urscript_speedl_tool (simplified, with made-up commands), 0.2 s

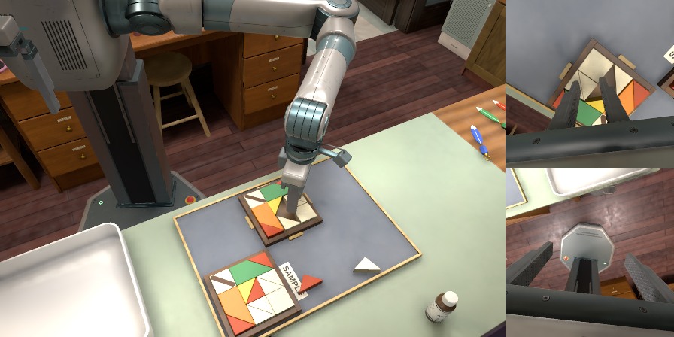R -443 457 546, 0 100 0, -100 0 -4, 128. L 101 728 523, 0 100 0, -33 0 -95, 34. Base. Camera 776, 0 76 65, 100 0 0

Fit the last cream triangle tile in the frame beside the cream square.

right: speedl(in_tool([0.000, 0.000, 0.000, 0.00, 0.00, 0.00]), a=5)
right: rq_move(0)
left: speedl(in_tool([0.121, 0.063, -0.080, 0.03, -0.01, -0.23]), a=5)
left: rq_move(186)
set_base([0.000, 0.000, 0.00])
